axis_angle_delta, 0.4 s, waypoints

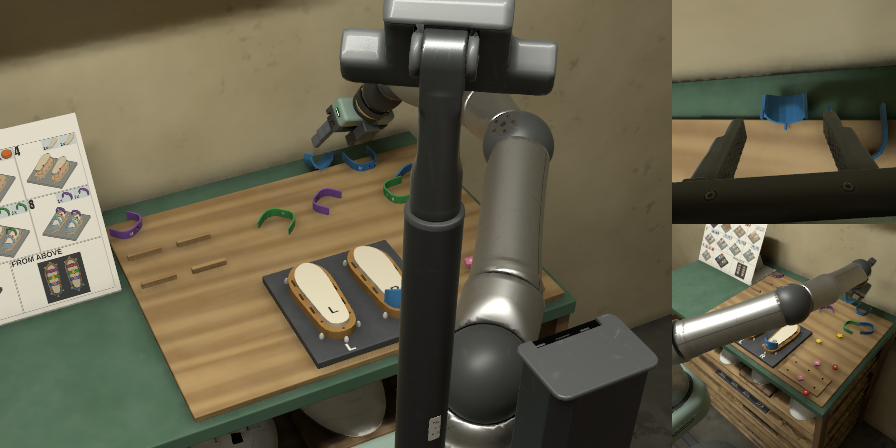R 810 -162 85, 54 29 -79, 11 -96 -27, 67. Base. Camera -688 532 1141, 72 -33 -61, -43 -91 -1

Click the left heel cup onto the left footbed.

position: 2.6 1.6 -4.8; rotation: -0.31 0.82 -0.48 5.5
